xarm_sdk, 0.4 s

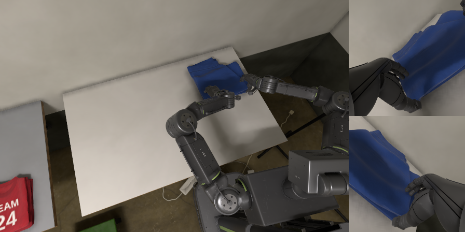R 610 -123 84, 8 1 -100, 99 13 8, 58, tips 12 4 105, 18 75 106, 4 75 105, -11 76 102, -23 75 92. L 580 70 84, 9 1 -100, -99 -13 -9, 57, tips 13 -5 105, 18 -74 106, 4 -75 105, -10 -76 102, -23 -77 91. Base. Camera 87 400 1080, 39 -9 -92, -21 -98 1
right.set_servo_cartesian([610.2, -123.4, 84.3, 175.2, -0.1, 97.7])
right.set_gripper_position(611)
right.move_thumb(12.5, 4.3, 104.7)
right.move_index(17.6, 74.9, 105.6)
right.move_middle(3.6, 74.6, 105.4)
right.move_ring(-10.9, 75.7, 102.2)
right.move_little(-22.7, 75.3, 91.6)
left.set_servo_cartesian([580.2, 70.0, 84.0, -174.9, -0.1, -82.3])
left.set_gripper_position(603)
left.move_thumb(12.8, -5.0, 104.9)
left.move_index(17.6, -74.3, 105.6)
left.move_middle(3.5, -75.3, 105.1)
left.move_ring(-10.5, -75.6, 102.0)
left.move_little(-23.0, -76.6, 90.9)
base.move(0.0, 0.0, 0.0)

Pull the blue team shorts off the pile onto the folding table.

right.set_servo_cartesian([612.4, -122.6, 64.5, 175.7, -0.3, 97.7])
right.set_gripper_position(622)
right.move_thumb(12.6, 3.7, 104.7)
right.move_index(18.0, 74.1, 105.7)
right.move_middle(3.6, 75.5, 105.4)
right.move_ring(-10.9, 75.8, 102.3)
right.move_little(-22.8, 76.7, 90.9)
left.set_servo_cartesian([581.8, 69.3, 64.5, -175.4, -0.3, -82.8])
left.set_gripper_position(614)
left.move_thumb(12.9, -3.8, 104.8)
left.move_index(17.6, -74.8, 105.6)
left.move_middle(3.6, -75.3, 104.5)
left.move_ring(-10.5, -75.7, 102.1)
left.move_little(-23.0, -76.7, 90.9)
